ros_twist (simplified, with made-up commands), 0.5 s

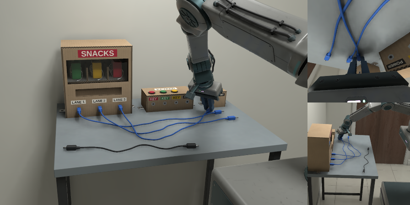R 726 -41 24, 32 -38 -87, 76 65 0, 12. Camera -286 461 441, 90 -26 -34, -26 -96 3

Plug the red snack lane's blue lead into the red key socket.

twist: {linear: {x: -0.012, y: 0.145, z: 0.072}, angular: {x: 0.00, y: 0.00, z: 0.67}}
gripper: {position: 0.000}
